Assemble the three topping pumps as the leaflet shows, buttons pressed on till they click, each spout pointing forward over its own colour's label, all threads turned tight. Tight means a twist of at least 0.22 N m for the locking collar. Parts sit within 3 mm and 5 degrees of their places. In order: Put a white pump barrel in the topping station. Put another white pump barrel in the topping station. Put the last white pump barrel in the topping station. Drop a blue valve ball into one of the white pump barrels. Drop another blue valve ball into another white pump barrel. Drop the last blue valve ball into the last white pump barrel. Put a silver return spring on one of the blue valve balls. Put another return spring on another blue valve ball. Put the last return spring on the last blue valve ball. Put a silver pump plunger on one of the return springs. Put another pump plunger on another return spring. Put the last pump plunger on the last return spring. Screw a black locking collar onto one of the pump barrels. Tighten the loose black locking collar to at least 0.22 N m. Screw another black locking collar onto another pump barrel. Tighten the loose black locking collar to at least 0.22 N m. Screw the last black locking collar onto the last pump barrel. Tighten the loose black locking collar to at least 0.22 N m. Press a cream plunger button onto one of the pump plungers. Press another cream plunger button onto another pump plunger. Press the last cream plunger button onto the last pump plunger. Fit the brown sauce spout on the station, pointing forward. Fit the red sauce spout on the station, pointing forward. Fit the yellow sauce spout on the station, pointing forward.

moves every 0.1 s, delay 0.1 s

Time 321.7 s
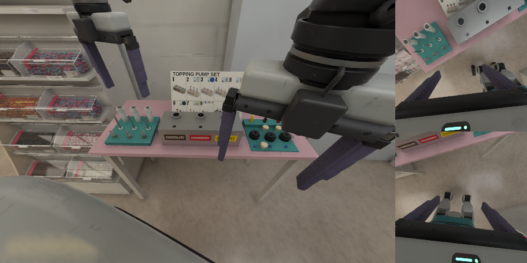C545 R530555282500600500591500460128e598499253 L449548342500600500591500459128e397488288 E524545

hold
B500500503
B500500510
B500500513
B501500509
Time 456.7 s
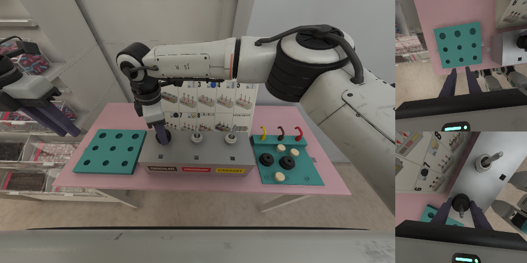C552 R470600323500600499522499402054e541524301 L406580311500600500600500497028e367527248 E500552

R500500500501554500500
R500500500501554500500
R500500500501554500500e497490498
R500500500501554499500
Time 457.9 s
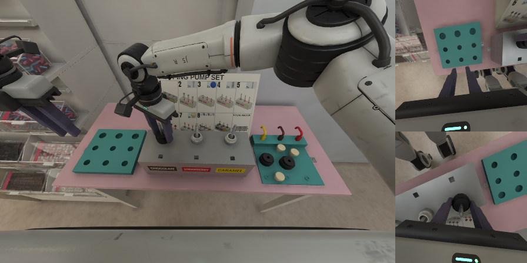C552 R470600323499600500422499562054e539515299 L406579311500600500600500497028e367527248 E500552

R500500500500531499500
R500500500500511499500
hold
hold
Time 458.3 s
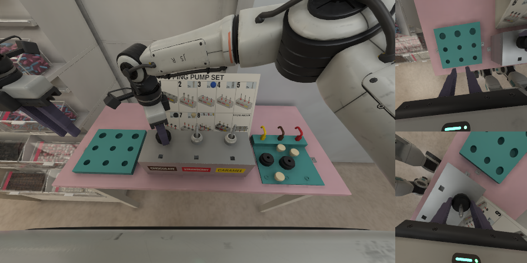C552 R470600323499600501460499592054e538513298 L406579311500600500600500497028e367527248 E500552

R500500500499500499510
R500500500499500499509
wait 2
R500501500500496500500
R501500500500477500500
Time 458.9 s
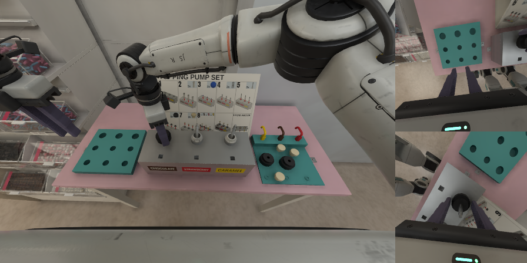C552 R470600323500600500460500592063e538513298 L406579311500600500600500497028e367527248 E500552

R501500500500457499500
R500500500500448499500
R500500500499446500500
R500500500499445500500
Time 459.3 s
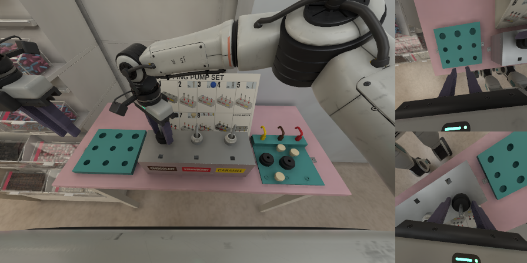C552 R470600323500600500418500558063e539516299 L406579311500600500600500497028e367527248 E500552

R500500500500445500500
R500500500500446500500
R500500500500446500500
R500500500500446500500
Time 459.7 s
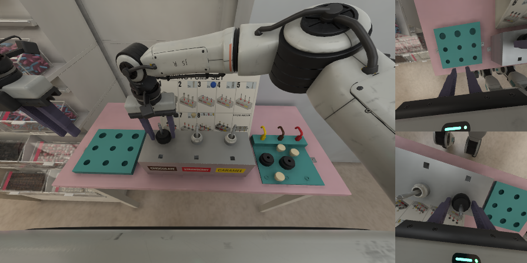C552 R470600323500600500402500479063e540519300 L406579311500600500600500497028e367527248 E500552

R500500500500446500500
R500500500500446500500
R500500500500446500500
R500500500499446500500
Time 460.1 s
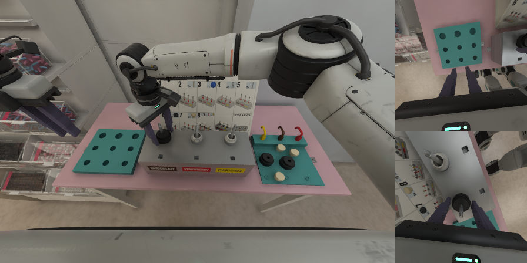C552 R470600323500600501449501414063e541522300 L406579311500600500600500497028e367527248 E500552

R500500500499446500500
R500501500500446500500
R500500500500445500500
R500500500500445500500
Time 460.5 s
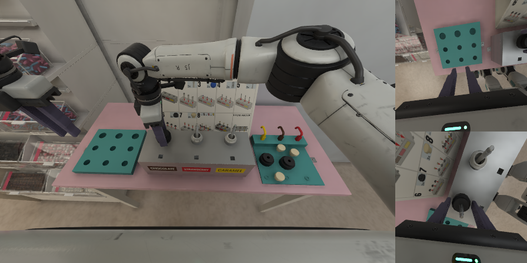C552 R470600323500600500529500404063e541524301 L406579311500600500600500497028e367527248 E500552

R500500500500446500500
R500500500500446500500
R500500500500446499500
R500500500500446499500
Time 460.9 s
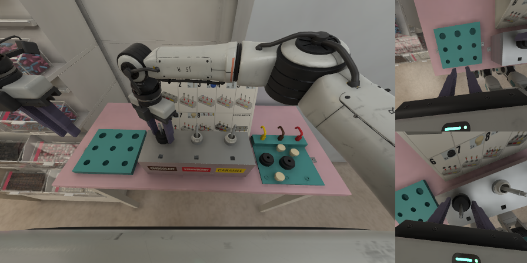C552 R470600323499600500590501457063e542526301 L406579311500600500600500497028e367527248 E500552

R499500500500446500500
R500500500500446500500
R501500500500449500500
R500500500500469500500
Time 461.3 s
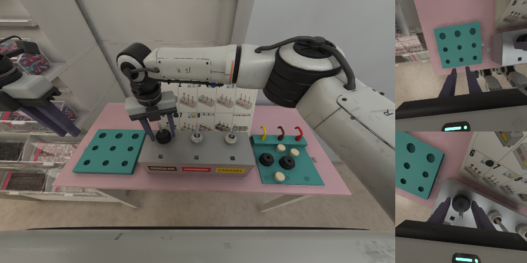C552 R470600323500600500593500537063e542528301 L406579311500600500600500497028e367527248 E500552

R500500500500489499500
hold
hold
R500500501500501500481
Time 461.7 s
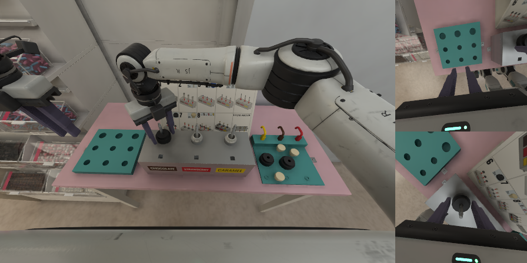C552 R470600323500600500579500562063e541528301 L406579311500600500600500497028e367527248 E500552

hold
hold
hold
hold
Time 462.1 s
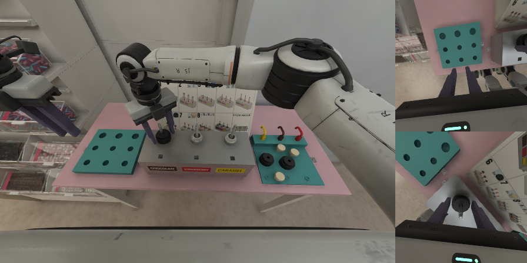C552 R470600323500600500579500561056e541528301 L406579311500600500600500497028e367527248 E500552

hold
R500500500500504500500
R500500500500523500500e501494499
R500500500500543501500
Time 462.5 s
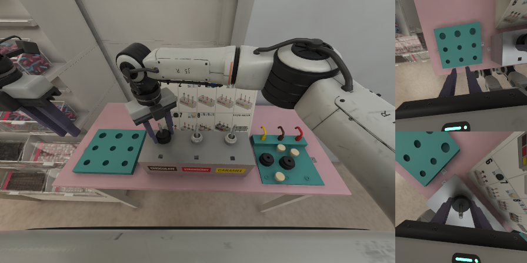C552 R470600323500600500581500559055e541528301 L406579311500600500600500497028e367527248 E500552

R500500500500552500500
R500500500500554500500
R500500500501555501500
R500500500501555500500
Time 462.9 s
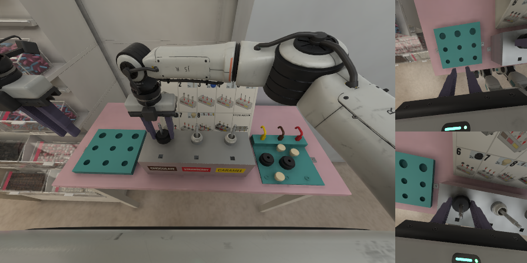C552 R470600323500600500600500491055e541526301 L406579311500600500600500497028e367527248 E500552

R500500500500554500500
R499500500500554501500
R499500500501554501500
R499500500501554501500
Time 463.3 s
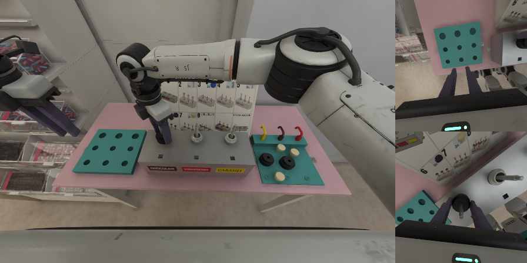C552 R470600323501600500560499420055e541524301 L406579311500600500600500497028e367527248 E500552

R499500500501554501500
R499500500501554500500
R499500500501554500500
R499500501501555500500
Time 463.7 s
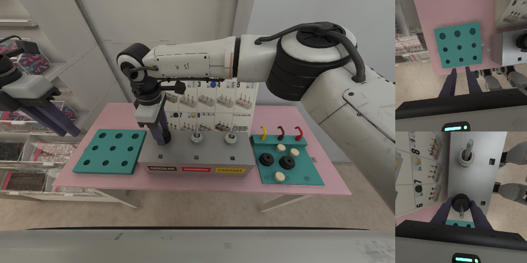C552 R470600322500600499483499402055e540523301 L406579311500600500600500497028e367527248 E500552

R499500501501555500500
R499500501502554500500
R499500501502554500500e498490498
R500500501501554499500
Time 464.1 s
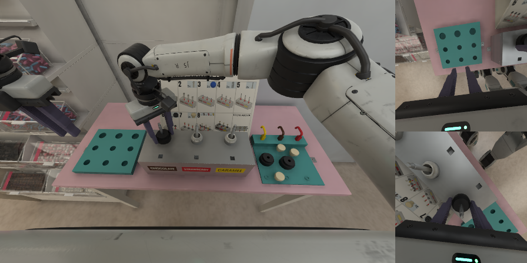C552 R470600322500600499416499446055e540521300 L406579311500600500600500497028e367527248 E500552

R500500501501554499500
R500500501501555499500
R500500501500555499500
R500500501500554499500
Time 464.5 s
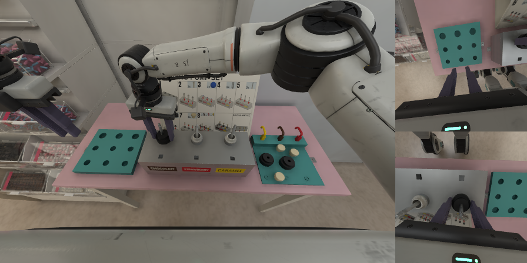C552 R470600322499600500403499526055e540518300 L406580311500600500600500497028e367527248 E500552

R500500501500554499500
R500500501500551499500
R501500501500532499500
hold
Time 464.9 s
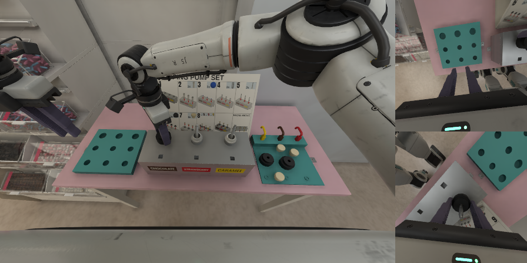C552 R470600323499600500452500587055e539515298 L406580311500600500600500497028e367527248 E500552

hold
hold
R501500501500500500510
R501500501500500500508
hold
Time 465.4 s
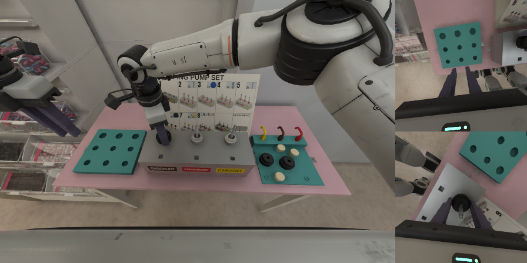C552 R470600323499600500460500592055e539514298 L406580311500600500600500497028e367527248 E500552

hold
R500500499500487499500
R500500499500466499500
R499501499499451500500
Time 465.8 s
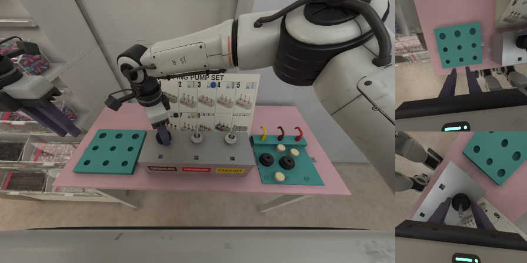C552 R470600323500600500447500585063e538515298 L406580311500600500600500497028e367527248 E500552

R500500500499447500500
R500500501500447500500
R500500500500446500500
R500500500500446500500
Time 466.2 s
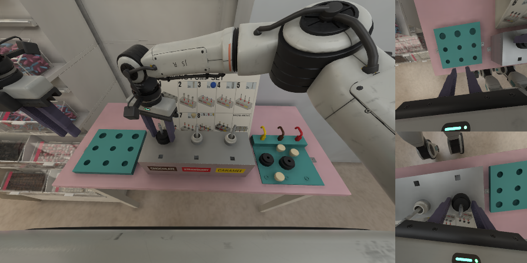C552 R470600323500600500402500521063e539518299 L406580311500600500600500497028e367527248 E500552

R500500500500447500500
R500500500500446500500
R500500500500446500500
R500500500500447500500
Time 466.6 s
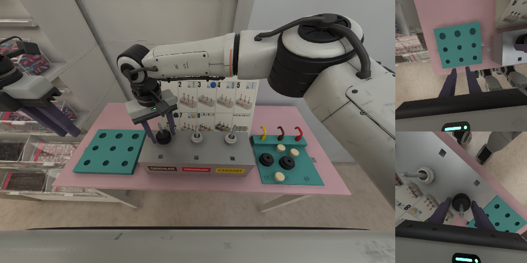C552 R470600323500600500418500443063e540521300 L406580311500600500600500497028e367527248 E500552

R500500500500447500500
R500500500499446500500
R500500500500446500500
R500500500500446500500
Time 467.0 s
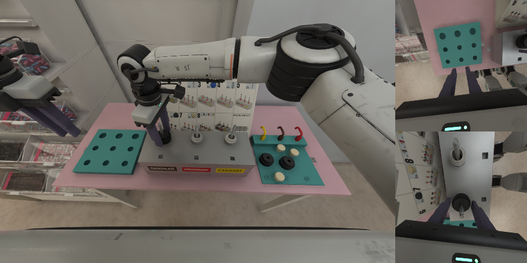C552 R470600323500600500485500401063e541523301 L406580311500600500600500497028e367527248 E500552

R500500500500446500500
R500500500500447500500
R500500500500447499500
R500500500500446499500
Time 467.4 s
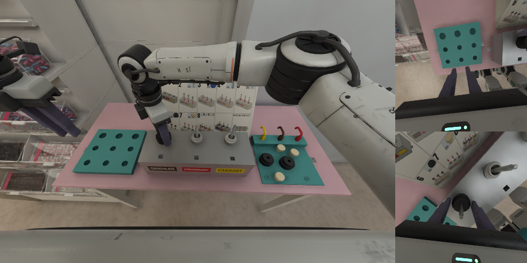C552 R470600323500600500562500422063e542525301 L406580311500600500600500497028e367527248 E500552

R500500500500446500500
R500500500499459500500
R500500500500481500500
R499500500500495500500
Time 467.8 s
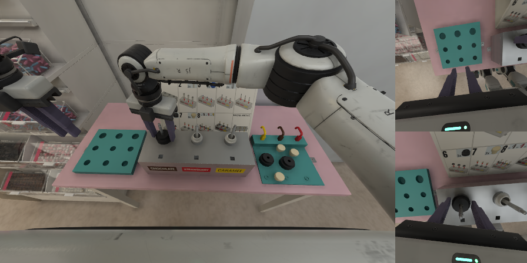C552 R470600323500600500597500477063e542527301 L406580311500600500600500497028e367527248 E500552

R500500500
hold
R500500500500501500485
hold
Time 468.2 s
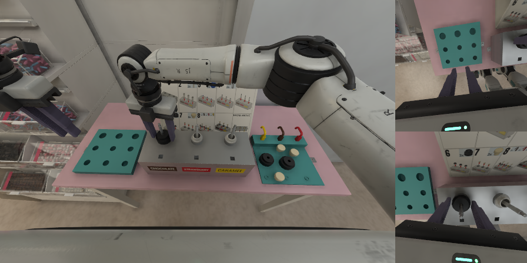C552 R470600323500600500598500479063e542527301 L406580311500600500600500497028e367527248 E500552

R500500500500500500500
hold
hold
hold
R500500500500512500492
